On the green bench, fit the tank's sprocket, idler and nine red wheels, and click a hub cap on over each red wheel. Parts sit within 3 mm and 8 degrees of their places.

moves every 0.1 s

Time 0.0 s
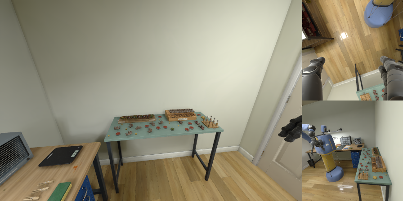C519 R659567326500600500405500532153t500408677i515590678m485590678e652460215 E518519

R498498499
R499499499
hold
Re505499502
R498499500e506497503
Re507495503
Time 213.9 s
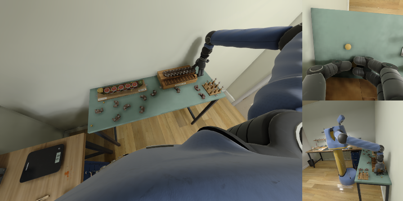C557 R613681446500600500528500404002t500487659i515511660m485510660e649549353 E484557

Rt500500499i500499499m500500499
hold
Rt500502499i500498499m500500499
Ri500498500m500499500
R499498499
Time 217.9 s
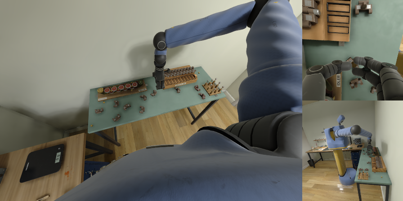C557 R512659388501600500527499404001t500487658i515511660m485509659e613534378 E484557

R446497493
R445497495
R445497497
R444497501i500498499e449501514
R444497503e445490511
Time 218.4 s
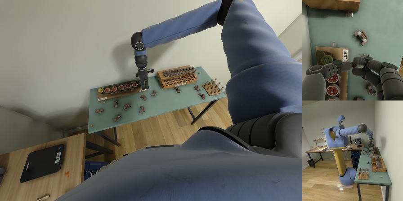C557 R482659387501600499527499404001t500487658i515511660m485509659e585535387 E484557

R445497506e442481507
R447497508
R449498511
R453502512501500501500
R464505510
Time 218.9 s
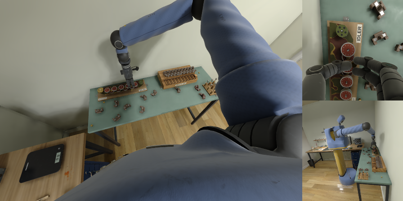C557 R455658393501600499527499404001t500487658i515511660m485509659e557530390 E484557

R474506508
R486506505
R493505501
hold
hold
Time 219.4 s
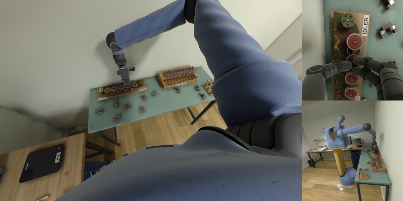C557 R450661395500600500527500404001t500487658i515511660m485509659e549533391 E484557

hold
hold
hold
R499501500
R498504500e495501500
R498505499e495502500
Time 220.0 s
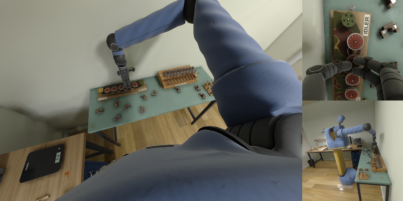C557 R449663396500600500527500404001t500487658i515511660m485509659e549533391 E484557

R499504499e496503500
R500504498e498506500
R500502499e498506500
R499501499e500506501
hold
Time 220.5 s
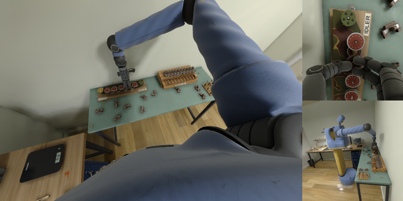C557 R449665396500600500527500404000t500487657i515510660m485509659e548535391 E484557

hold
hold
hold
R499498499t500499501i500501500m500502500
Rt500496501i500504500m500505500
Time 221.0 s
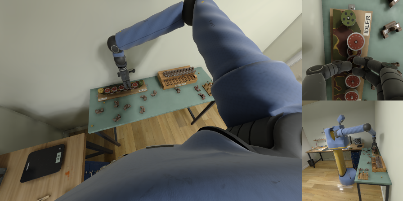C557 R449665396500600500527500404001t500487657i515511660m485510659e548536391 E484557

Rt500494502i500506501m500508501
R500495498t500495501i500506500
R500491498i500505500
R500490496i500502500
R501492493
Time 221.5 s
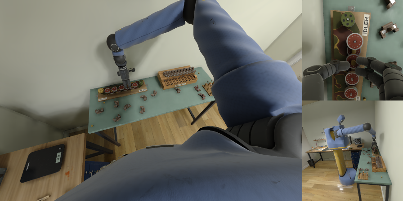C557 R450663395500600500527500404014t500481659i515518660m485517660e549534391 E484557

R502495490
R502498488i500499500
R502502491
R501505495
R500510498
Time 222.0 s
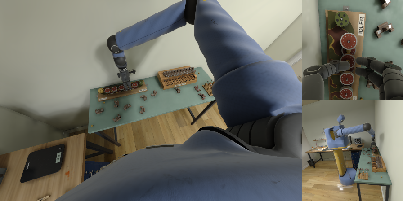C557 R451663391500600500527500404013t500482658i515517660m485517660e550534391 E484557

R499515498
R499521497
R500525496t500499504
R500524494
R501522493t500497510
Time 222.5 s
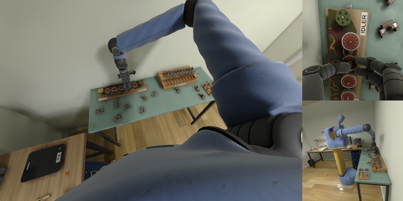C557 R450666394499600502527502404010t500484649i515516659m485516659e549537392 E484557

Rt500497511i500501501
R501521493498499498500t500497512
Rt500496514
R501521492t500495515i500501502m500501502
Rt500493516
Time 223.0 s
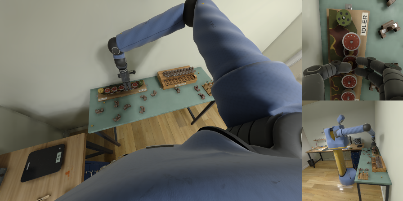C557 R450666394499600502527502404008t500486650i515517660m485517660e549537392 E484557

Rt500488518i500504502m500505502
R501511491t500484519i500506501m500506501e497505500
R501495491t500483519i500504501m500504501e499494499
R505486494t500491511i500500499m500500499
R510483501t500492506i500498499m500498499
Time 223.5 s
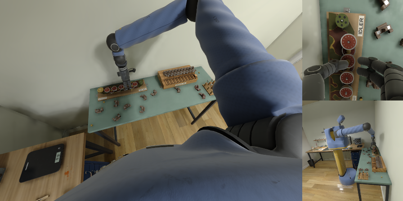C557 R452660392500600501527501404022t500476665i515521660m485521660e551532391 E484557

R523482507
R537482511t500502496
R547485515t500504494
R550487517t500504495e547490495
R549489517e546489493
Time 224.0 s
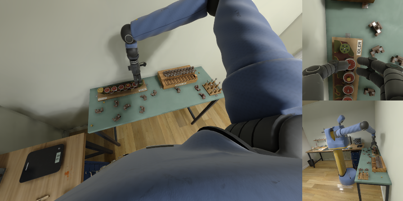C557 R473652399500600500528500404019t500479659i515520660m485520660e570526389 E484557

R549491517
R550491517
R550491517
R551492517e543497488
R551493517e543495486
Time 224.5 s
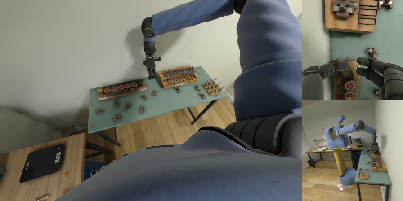C557 R501649409500600500528500404018t500479659i515520660m485520660e595523383 E484557

R550493517e541497485
R550495517e538501485
R551495518e537500484
R550495517
R551496517
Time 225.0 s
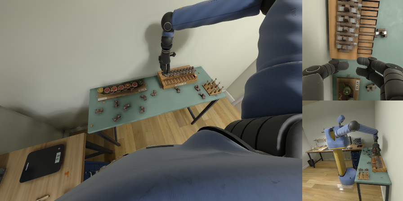C557 R528646419500600500528500404018t500479659i515520660m485520660e617522374 E484557

R550496517
R551496518e530502483
R550497517e526501484
R550499517e525502484
R551500517
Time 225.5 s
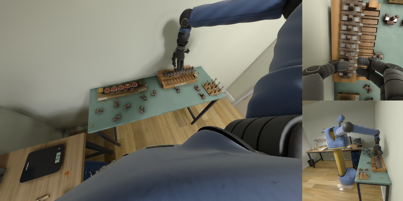C557 R556646429500600500528500404018t500479659i515520660m485520660e633522364 E484557

R550500517
R551501517
R550503517e515504489
R549504517
R549505516
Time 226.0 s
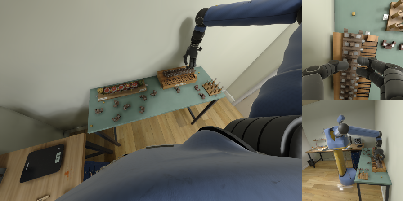C557 R580648438500600500528500404018t500479659i515520660m485520660e643525356 E484557

R550508516
R550511516
R549513516e503509499
R547517516e501511501
R543521516e502523502
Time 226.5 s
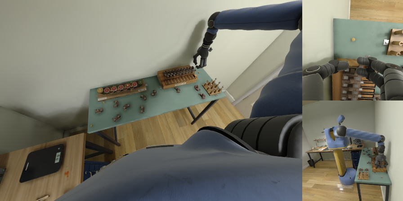C557 R610656448500600500528500404018t500479659i515520660m485520660e647529353 E484557

R539527513
R533533510
R521532506
R510527503e495525506
R503518501e495521505
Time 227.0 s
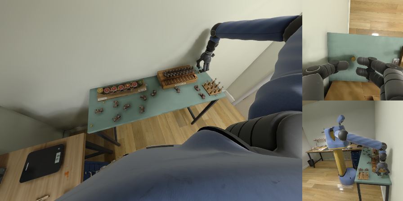C557 R623672453500600500528500404018t500479659i515520660m485520660e647541355 E484557

R501511499e495514504
R499503499
R499501498
R499498499500500500500
hold
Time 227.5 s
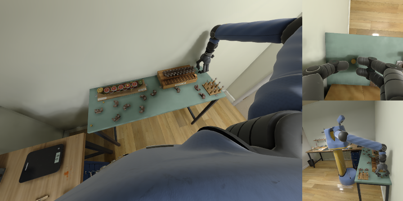C557 R623674453500600500528500404018t500479659i515520660m485520660e647543355 E484557

hold
hold
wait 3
R499503498
R499508498
R500509498
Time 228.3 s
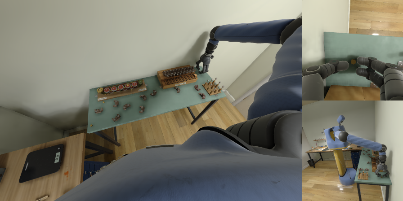C557 R623676453500600500528500404018t500479659i515520660m485520660e646544356 E484557

R500508499
R499506499
R499505498t500504500i500496500m500496500
R499502498i500495500m500495500
R500500498t500504500i500495500m500495500
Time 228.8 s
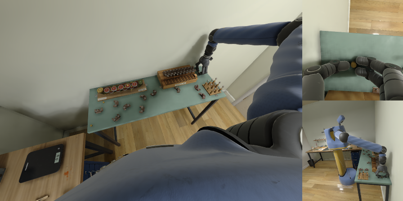C557 R623680453500600500528500404013t500482659i515517660m485517660e646546356 E484557

R500500498t500504500i500495500m500495500
Ri500495500m500495500
Rt500503500i500495500m500495500
Rt500504500i500495500m500495500
Rt500499500i500499500m500501500
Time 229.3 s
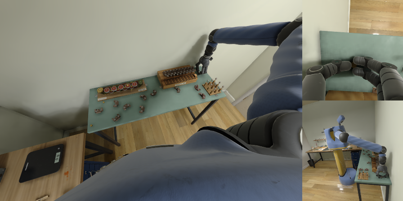C557 R623680453500600500528500404002t500486659i515510660m485510660e646546356 E484557

Rt500500499i500500499m500500499
Ri500500499
Rt500502500i500499500m500498500
R499497498t500502500
R499496498
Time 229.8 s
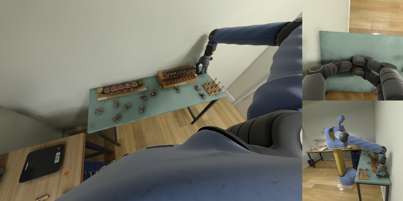C557 R623680453500600500528500404002t500486658i515510660m485510660e646546356 E484557

R499495498
R499488497t500502499i500498499
R499478495
R498468488
R496461478t500501500i500499500
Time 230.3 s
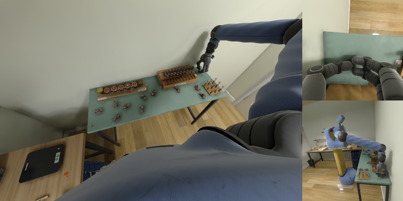C557 R623672450500600500528500404000t500488658i515508659m485509660e649542352 E484557

R494462466m500499500
R490467458e525490473
R486475453t500501500i500499500m500499500e524492472
R482482452m500499500
R475490452
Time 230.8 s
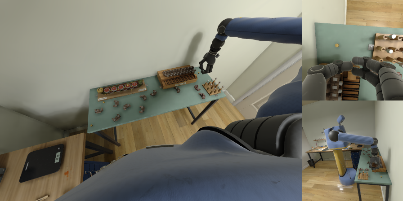C557 R617657429501600501528501404000t500489658i515507659m485508660e664537336 E484557

R468493455t500501500i500499500m500499500
R462498459
R457500464m500499500e498500503
R452502470i500499500e492498511
R449502475m500499500e487498517
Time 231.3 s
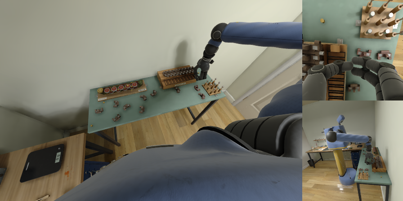C557 R596657409501600501527501404000t500490658i515506659m485507660e666539334 E484557

R448502477t500501500e483499521
R447500480e480498524
R448501482m500499500e479499525
R447501483i500499500e474498528
R446500485e472497529
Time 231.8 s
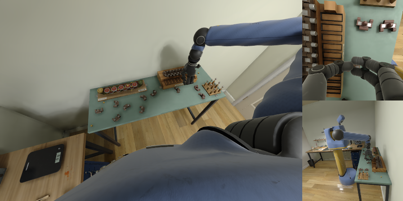C557 R572659400501600500527500404000t500490658i515506659m485506660e655537347 E484557

R445499486t500501500e471498529
R446500486e468499529
R447500486e465499529
R447499487e462499529
R445498488e462499528
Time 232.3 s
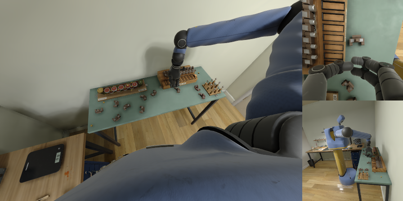C557 R543659393501600500527500404000t500491658i515506660m485506660e636534364 E484557

R445499488e460501527
R447498488e459501525
R446497488e457501524
R445498489e454502523
R446498490e451502521
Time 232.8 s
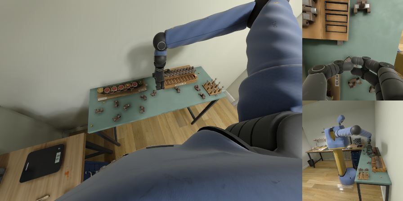C557 R511659386501600500527500404000t500491658i515506660m485506660e610534379 E484557

R445498491e452502519
R445498492e451504517
R446497493e451503514
R444496495e450501513
R445498497e446493510
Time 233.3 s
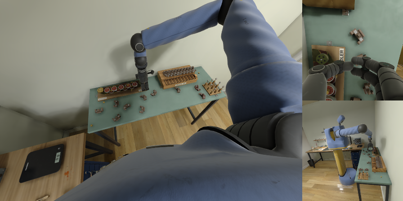C557 R485658383501600500527499404000t500491658i515506660m485506660e582534388 E484557

R445497500e442482506
R445498502e445489504
R446496506501500501500
R448497509
R450501511
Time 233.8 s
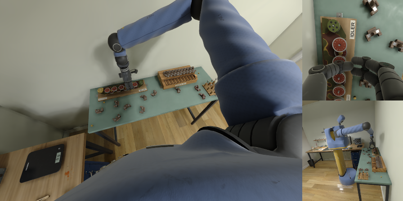C557 R453658386501600500527499404000t500491658i515506660m485506660e552530390 E484557

R453502512
R464505510
R475506507e476506498
R486506504
R494505502
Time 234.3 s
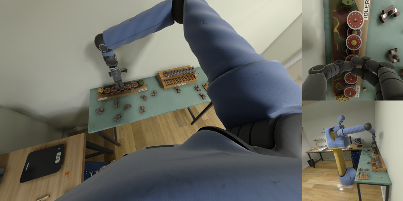C557 R436661391501600500528499404000t500491658i515506660m485506660e536533389 E484557

hold
R499500499
hold
hold
hold
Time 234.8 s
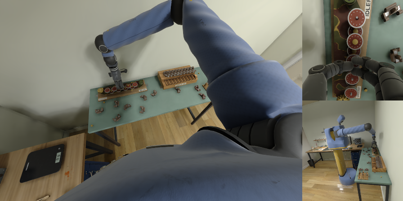C557 R436662391500600500528500404000t500491658i515506660m485506660e535534390 E484557

R504492500t500500499i500501500m500500499
R511485503t500495500i500506500m500505500
R523480507t500491501i500511501m500511501
R535479510t500490501i500512501m500512501
R544480514e544487501
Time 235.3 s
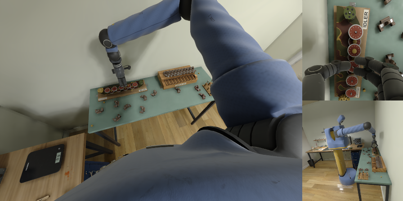C557 R445655395500600500527500404010t500483658i515515660m485515660e546529390 E484557

R549483515i500504500e547487499
R552486516e547488497
R551487516
R551488516
R551490516
